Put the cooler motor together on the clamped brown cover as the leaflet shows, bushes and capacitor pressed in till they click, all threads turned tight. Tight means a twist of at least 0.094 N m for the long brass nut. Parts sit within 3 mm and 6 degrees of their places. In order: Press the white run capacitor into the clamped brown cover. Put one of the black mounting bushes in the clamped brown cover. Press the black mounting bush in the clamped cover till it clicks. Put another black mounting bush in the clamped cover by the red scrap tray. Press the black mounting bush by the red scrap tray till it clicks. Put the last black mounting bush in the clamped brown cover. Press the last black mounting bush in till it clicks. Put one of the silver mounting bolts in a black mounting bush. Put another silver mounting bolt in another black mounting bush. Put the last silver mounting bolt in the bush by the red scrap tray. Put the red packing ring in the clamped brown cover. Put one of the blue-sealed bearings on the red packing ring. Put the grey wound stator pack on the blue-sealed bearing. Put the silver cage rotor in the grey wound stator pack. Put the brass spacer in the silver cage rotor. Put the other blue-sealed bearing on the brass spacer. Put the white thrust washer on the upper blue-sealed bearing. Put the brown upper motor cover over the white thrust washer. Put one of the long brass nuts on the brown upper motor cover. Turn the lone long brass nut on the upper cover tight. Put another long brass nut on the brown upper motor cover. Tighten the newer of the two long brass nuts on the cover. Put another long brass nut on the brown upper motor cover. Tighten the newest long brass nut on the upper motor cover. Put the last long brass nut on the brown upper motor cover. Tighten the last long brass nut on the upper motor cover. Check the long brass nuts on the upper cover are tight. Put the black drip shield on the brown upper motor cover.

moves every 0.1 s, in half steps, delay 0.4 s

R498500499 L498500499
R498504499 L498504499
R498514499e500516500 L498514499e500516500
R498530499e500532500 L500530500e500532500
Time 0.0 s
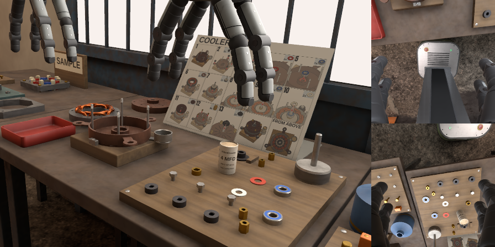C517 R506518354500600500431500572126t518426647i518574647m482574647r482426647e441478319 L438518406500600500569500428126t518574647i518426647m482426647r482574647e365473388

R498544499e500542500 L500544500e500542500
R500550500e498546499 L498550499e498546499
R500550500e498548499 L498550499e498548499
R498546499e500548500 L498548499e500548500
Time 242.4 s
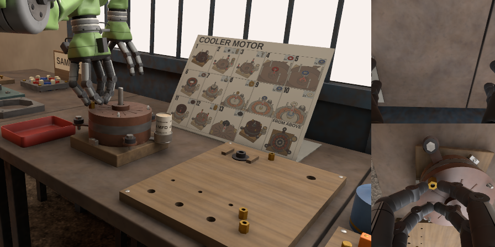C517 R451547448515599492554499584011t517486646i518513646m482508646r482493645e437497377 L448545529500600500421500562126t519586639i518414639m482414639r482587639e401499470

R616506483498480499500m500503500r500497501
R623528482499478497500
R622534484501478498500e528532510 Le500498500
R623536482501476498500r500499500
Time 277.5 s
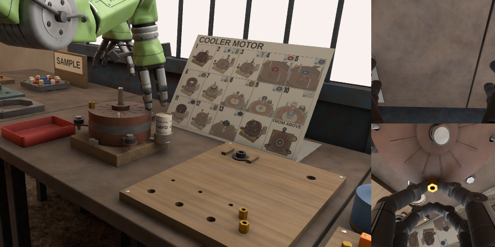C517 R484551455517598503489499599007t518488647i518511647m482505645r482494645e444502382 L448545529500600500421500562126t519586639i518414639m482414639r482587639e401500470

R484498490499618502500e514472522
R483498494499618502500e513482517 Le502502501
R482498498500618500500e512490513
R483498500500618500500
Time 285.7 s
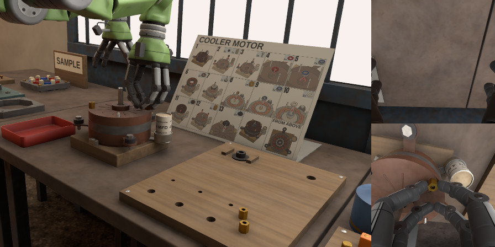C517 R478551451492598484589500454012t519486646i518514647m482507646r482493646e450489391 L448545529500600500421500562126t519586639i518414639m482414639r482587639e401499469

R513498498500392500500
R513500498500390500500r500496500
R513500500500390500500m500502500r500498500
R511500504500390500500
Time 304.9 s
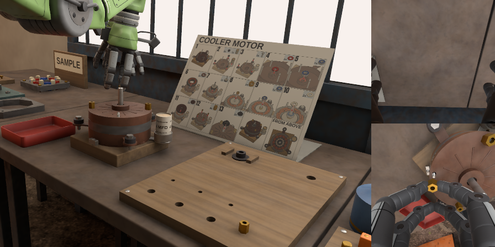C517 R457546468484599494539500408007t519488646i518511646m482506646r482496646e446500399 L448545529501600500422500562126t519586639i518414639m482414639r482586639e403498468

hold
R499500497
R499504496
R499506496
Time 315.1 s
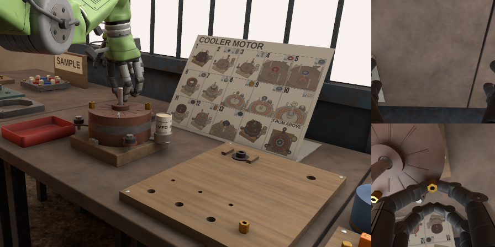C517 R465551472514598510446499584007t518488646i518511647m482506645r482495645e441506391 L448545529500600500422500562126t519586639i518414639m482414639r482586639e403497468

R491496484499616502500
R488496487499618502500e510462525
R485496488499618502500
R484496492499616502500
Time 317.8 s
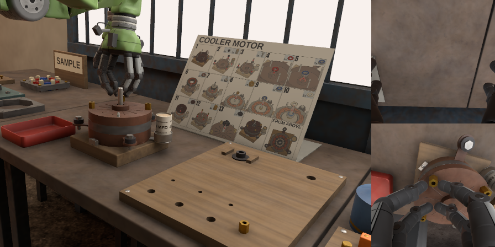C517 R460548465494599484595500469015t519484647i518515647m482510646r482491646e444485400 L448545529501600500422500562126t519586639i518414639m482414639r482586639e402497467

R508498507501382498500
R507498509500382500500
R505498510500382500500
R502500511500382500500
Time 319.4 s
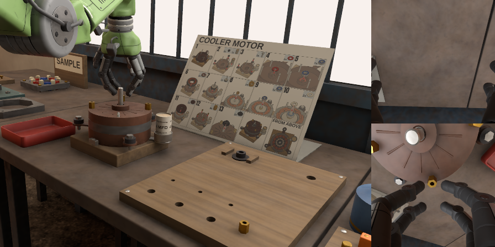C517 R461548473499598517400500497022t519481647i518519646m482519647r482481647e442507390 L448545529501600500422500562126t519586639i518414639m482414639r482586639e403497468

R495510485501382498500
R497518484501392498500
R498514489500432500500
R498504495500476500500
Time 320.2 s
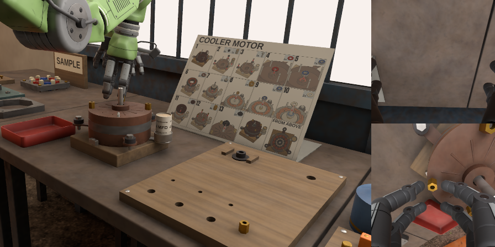C517 R457551469482598499508500400022t519481647i518519646m482519647r482481647e446505397 L448545529501600500422500562126t519586639i518414639m482414639r482586639e403497467

R501500498t500505500m500495500r500505500
Rt500505500i500495500m500495500r500505500
Rt500505500i500495500m500495500r500505500
Rt499500500i500495500m500495500r500505500
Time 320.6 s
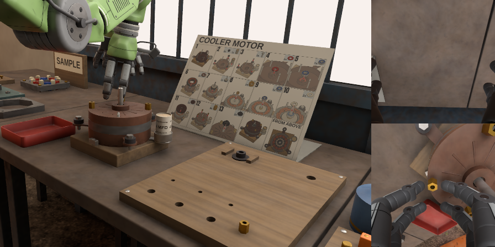C517 R457551469483598499508500400021t519482647i518519646m482518647r482482647e446505397 L448545529501600500422500562126t519586639i518414639m482414639r482586639e403497467

Rt500499500i500500499m500495500r500505500
Rm500495500r500505500
Rt500502499i500497499m500499499r500501499
R499498497500508500500t500507497i500490497m500493496r500507496
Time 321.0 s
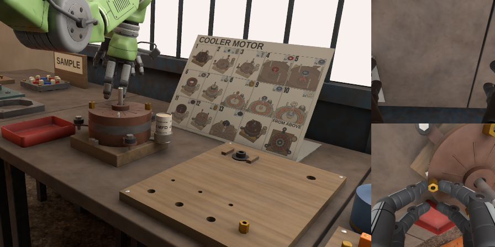C517 R457551469483598499508500400010t519487647i518514647m482511647r482489647e446505397 L448545529501600500422500562126t519586639i518414639m482414639r482586639e403497467

R499498502500548500500t500512495i500482493m500486492r500514492
R501498509500592500500t500515494i500479491m500482491r500518491
R505498510500612500500
R507498509502618501500m500484492
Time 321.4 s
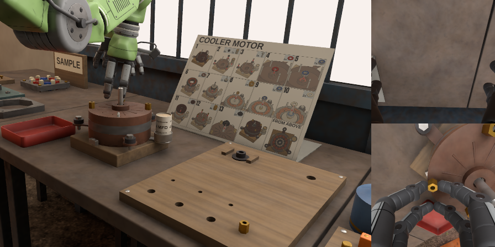C517 R457551469483598499508500400011t518486647i518514646m482507647r482493647e446505397 L448545529501600500422500562126t519586639i518414639m482414639r482586639e403497467

R508498507502620501500
R511498504500618500500
R514500503500618500500
R513500498500618500500
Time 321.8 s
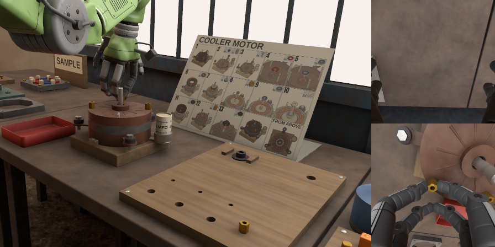C517 R458551471485598510444500417007t518488647i518511646m482505645r482495645e445507392 L448545529501600500422501562126t519586639i518414639m482414639r482586639e402497467

R513498494500618500500
R513500492500618500500e492494504
R512500489500618500500e493494513
R509498486499618502500
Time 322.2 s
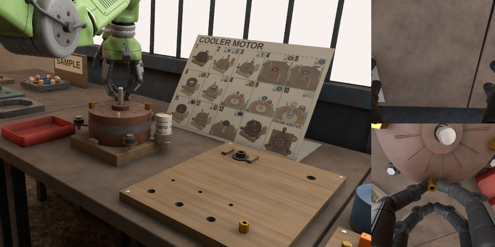C517 R461551473496598517402500480007t518488647i518511646m482505645r482495645e443507390 L448545529501600500422500562126t519586639i518414639m482414639r482586639e403497468

R508500484499618502500
R504500482500618500500
R500498481498618499500
R498498482499618502500
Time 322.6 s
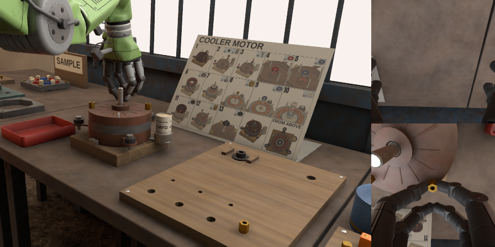C517 R464551472511598514422500563007t518488647i518511646m482505645r482495645e441506390 L448545529501600500422500562126t519586639i518414639m482414639r482586639e403497468

R493500483500618500500
R491500484500618500500
R488498485499618502500
R488498487499618502500i499479490e512468519
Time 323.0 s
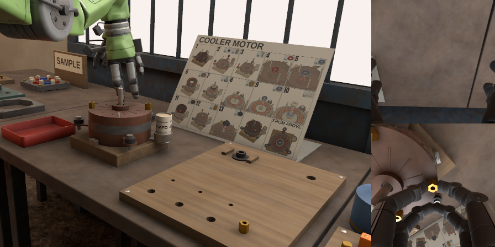C517 R466551469517599499510500599007t518488647i518512647m482505645r482495645e440498395 L448545529501600500422500562126t519586639i518414639m482414639r482586639e403497467

R484500490500618500500
R483500494500618500500
R484498497500620500500e514478507
R485498499499612502500e512492502
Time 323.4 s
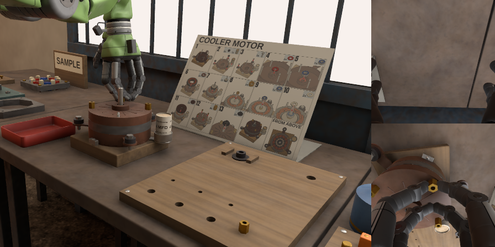C517 R464551466511599487577500564007t518488647i518512647m482505645r482495645e442491398 L448545529501600500422500562126t519586639i518414639m482414639r482586639e403497467

R490498499500570500500e507498498
R496498499e503498499
Re502500501
hold
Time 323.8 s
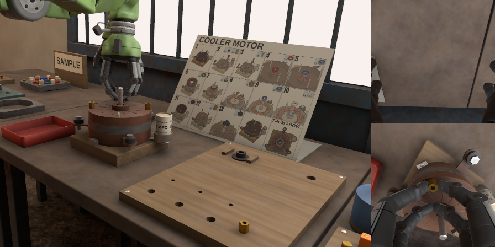C517 R461551465497599483598500481007t518488647i518512647m482505645r482495645e444486400 L448545529501600500422500562126t519586639i518414639m482414639r482586639e402497467

Rt500510496i499484493m500488494r500512494
R499498497502500501500t500503499i500494498m500496498r500504498
R499496497t500499500i500501500m500501500r500499500
R499494497t500499500i500501500m500501500r500499500
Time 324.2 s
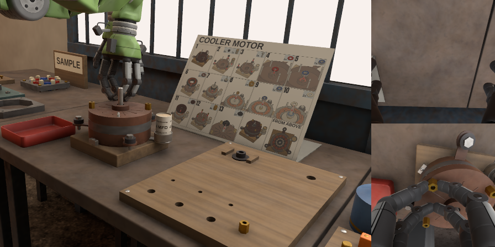C517 R460551465492599485588500452007t518488647i518512647m482505645r482495645e445485400 L448545529501600500422500562126t519586639i518414639m482414639r482586639e402497467

R499492497t500498500i500501500m500501500r500499500
R499486497t500498500i500502500m500502500r500498500
R499484496500492500500t500495499i500505499m500507500r500493500
R506488496500452500500i500506499m500510500r500490500
R510494495500408500500t500497500i500503500m500509501r500491501
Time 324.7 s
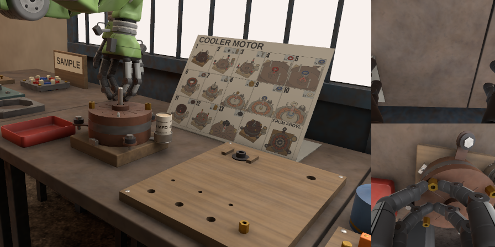C517 R459551465492599485588500452011t518487647i518514647m482507645r482493646e445485399 L448545529501600500422500562126t519586639i518414639m482414639r482586639e402497467

R514498496500388500500i500501500
R513500498501384498500
R513500500501382498500e490540492 Le501498503
R511498504500382500500m500501500r500499500
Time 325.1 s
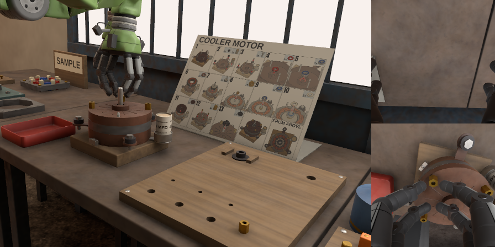C517 R460548465495599484597501475021t518482646i518519647m482515645r482485646e444485400 L448545529501600500422500562126t519586639i518414639m482414639r482586639e402497467

R510498508500382500500
R509498510501382498500
R505502510501382498500
R500500511500382500500
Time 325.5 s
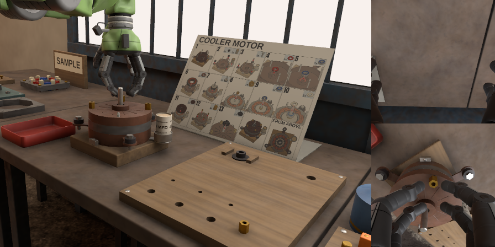C517 R464548466510599487582500558022t518481647i518519647m482518646r482482646e442493398 L448545529501600500422501562126t519586639i518414639m482414639r482586639e402497467

R498498512500382500500
R496498511501382498500
R492498510501382498500
R489500507500382500500
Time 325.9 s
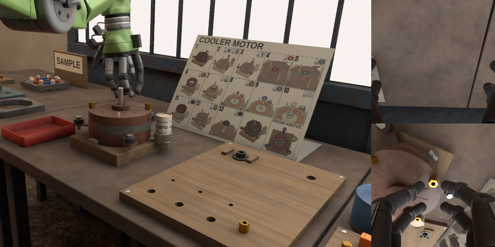C517 R466548469517599499508499600022t518481647i518519647m482519646r482481646e440501394 L448545529501600500422500562126t519586639i518414639m482414639r482586639e402496467

R487498506500382500500
R486498504500382500500
R485498501502384501500
R486500497502382501500
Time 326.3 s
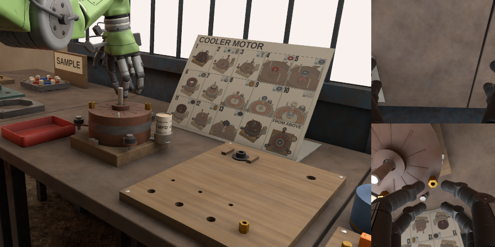C517 R464548472512598513428500570022t518481647i518519647m482519646r482481646e441506390 L448545529501600500422500562126t519586639i518414639m482414639r482586639e402496467

R486500493500382500500
R486498491501382498500
R489498488501382498500
R492500487500382500500
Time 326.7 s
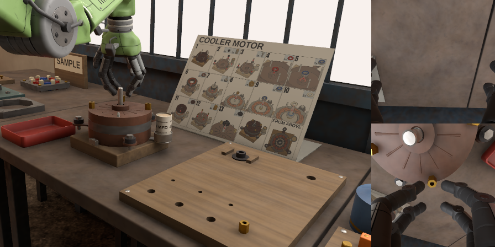C517 R461548473498598518401499490022t518481647i518519647m482519646r482481646e443507390 L448545529501600500422500562126t519586639i518414639m482414639r482586639e402496467

R493510485500384500500
R495518483500392500500
R498512489500432500500
R498504493500474500500
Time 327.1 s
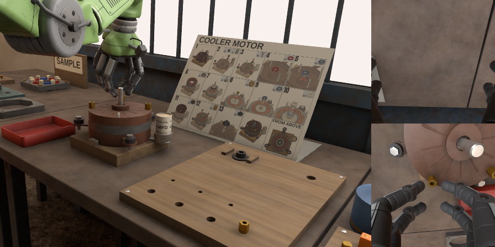C517 R458548472487598511436500423022t518481647i518519647m482519646r482481646e445507393 L448545529501600500422500562126t519586639i518414639m482414639r482586639e402496467

hold
R499498497
Rt500503500i500497500m500498500r500502500
R501500498t500506500i500495500m500496500r500504500
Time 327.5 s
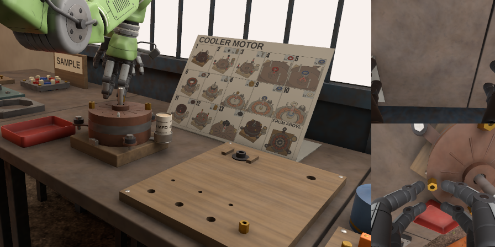C517 R457551469482598499505500400022t518481647i518519647m482519646r482481646e446506397 L448545529501600500422500562126t519586639i518414639m482414639r482586639e402496467

Ri500495500m500496500r500504500
Rt500506500i500495500m500496500r500505500
Rt500501500i500495500m500496500r500505500
Ri500495500m500496500r500505500
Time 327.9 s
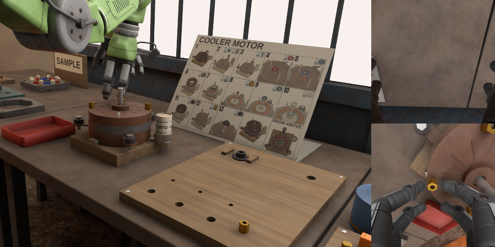C517 R457551469483598499505500400019t518483647i518518647m482518646r482482646e446506397 L448545529501600500422500562126t519586639i518414639m482414639r482586639e402496467

Ri500500499m500496500r500505500
Ri500500499m500495500r500505500
Rr500505500
Rm500495500r500505500
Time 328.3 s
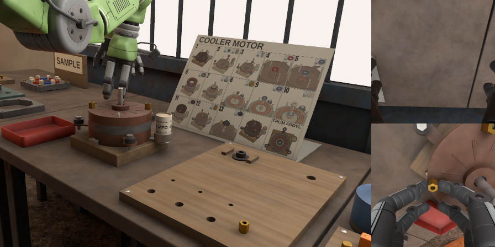C517 R457551469483598499505500400011t518487647i518514647m482514646r482487646e446506397 L448545529501600500422500562126t519586639i518414639m482414639r482586639e402496467

R499498497500508500500m500495500
R501498503502548501500t500507497i500492497m500494497r500506497
R503498510502592501500t500512495i500485494m500487493r500513493
R505498510500614500500t500515493i500480491m500482489r500519489
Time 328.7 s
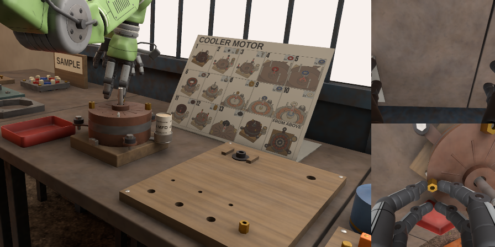C517 R457551469483598499505500400011t518486647i518514647m482508647r482493647e446506397 L448545529501600500422500562126t519586639i518414639m482414639r482586639e402496467

R507498511500618500500
R510498508500618500500
R511496504500616500500m500483491
R512498502500618500500
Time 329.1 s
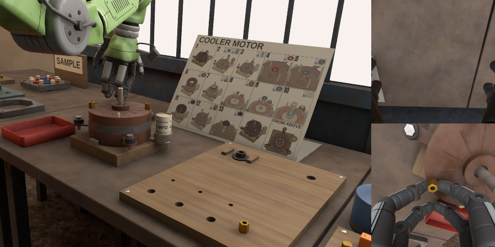C517 R458551471484598507460500408008t518488646i518512646m482506646r482495646e445507393 L448545529501600500422501562126t519586639i518414639m482414639r482586639e402496467

R513498498500618500500
R512498496500616500500
R513498494500616500500
R510496489500618500500
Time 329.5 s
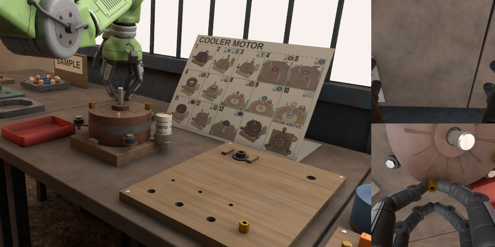C517 R460551473493598516408500462008t518488646i518512646m482506645r482495646e443507390 L448545529501600500422500562126t519586639i518414639m482414639r482586639e402496467

R509498486500618500500
R507498486500618500500e497484516
R503496484500618500500e499484521
R500498483500618500500
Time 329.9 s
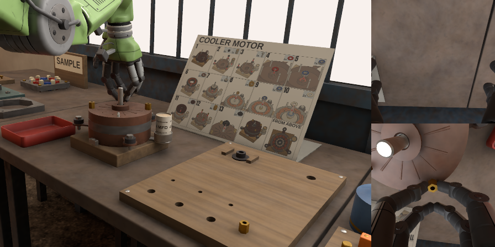C517 R464551473509598515417500556007t518488646i518512646m482506645r482495646e441505390 L448545529501600500422500562126t519586639i518414639m482414639r482586639e402496467

R498498482501618503500
R495496483501618503500
R493496485500618500500
R488498487500618500500
